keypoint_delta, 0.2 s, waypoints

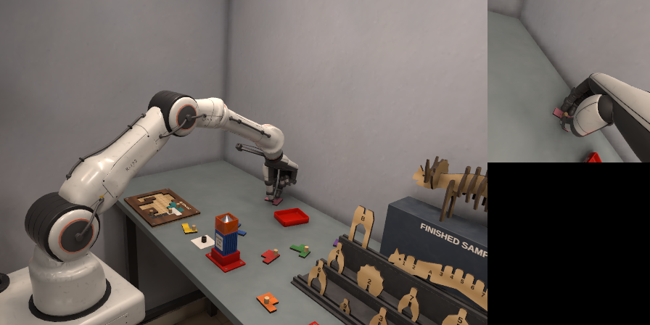R 141 635 1396, 0 100 1, 45 -1 89, 10, tips 22 50 176, 34 82 178, 9 82 178, -14 57 94, -30 56 84. Base. Camera 665, 2 34 94, 100 -5 0

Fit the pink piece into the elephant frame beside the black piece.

R500500500504500507497500492t500504500i500495500m500495500r500500500l500500500
